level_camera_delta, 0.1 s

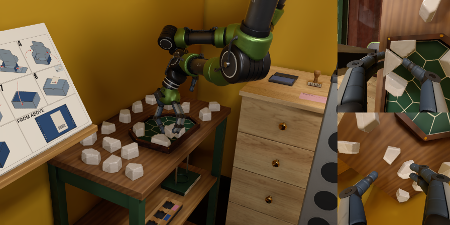R 79 553 1446, 0 100 0, -92 0 -40, 69, tips 0 -44 145, 12 42 147, -12 43 147. L 26 584 1136, 8 87 -49, -82 34 46, 34, tips 0 26 145, 12 -25 146, -12 -25 147. Base. Camera 641, 2 42 91, 100 -4 0

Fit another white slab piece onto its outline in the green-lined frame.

R500500500500500500501t500500500i500500500m500500500 L500518500500500500485t500491498i500508498m500508498 B500500500
